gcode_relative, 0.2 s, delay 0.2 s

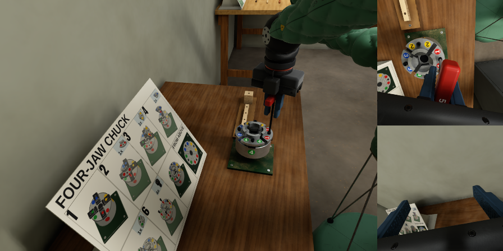R 551 -457 1308, 94 16 -29, 4 -93 -37, 110. L 530 -37 999, 0 0 -100, -82 58 0, 15. Camera 711 543 1416, 6 -79 -61, -100 -2 -8

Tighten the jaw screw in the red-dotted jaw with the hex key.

T1 G91 G1 X0.8 Y0.7 Z0.1
T2 G91 G1 X0.5 Y0.3 Z-0.2 A0.2 B0.2 C14.5 S0.3
